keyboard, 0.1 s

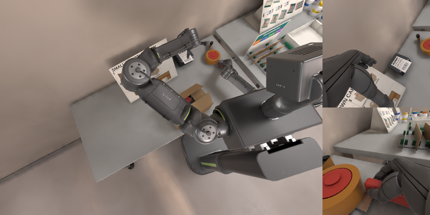R 385 1025 698, -36 72 59, 85 -1 52, 16, tips 12 23 104, 15 52 105, 4 52 105, -11 51 102, -23 52 91. L 84 690 564, 0 100 0, 12 0 -99, 81, tips 13 11 103, 18 -87 105, 3 -89 105, -11 -90 102, -23 -88 86. Base. Camera 1061, -7 95 32, 100 8 0

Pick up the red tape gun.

R> r18 x15 little -1 0 0
